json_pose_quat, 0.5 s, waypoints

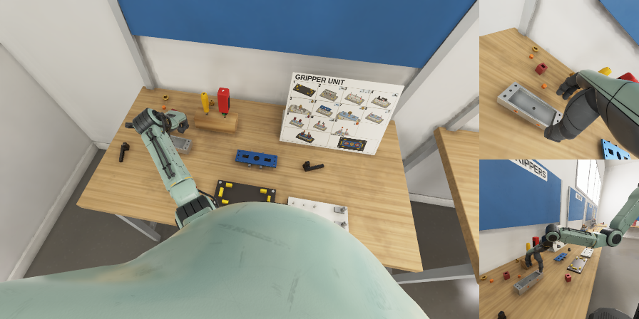R 603 412 93, 0 -1 -100, 100 -3 0, 82, tips 20 6 149, 30 107 150, 8 107 150, -13 48 80. Base. Camera 95 16 887, 49 12 -86, 24 -97 0
{"arm": {"position": [0.603, 0.412, 0.093], "rotation": [0.004, 0.717, 0.697, -0.005], "gripper": 0.082, "thumb": [0.020, 0.006, 0.149], "index": [0.030, 0.107, 0.150], "middle": [0.008, 0.107, 0.150], "ring": [-0.013, 0.048, 0.080]}, "base": [0.000, 0.000, 0.000]}

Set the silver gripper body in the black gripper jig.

{"arm": {"position": [0.603, 0.454, 0.071], "rotation": [0.002, 0.716, 0.698, 0.000], "index": [0.031, 0.106, 0.150], "ring": [-0.013, 0.049, 0.080]}}
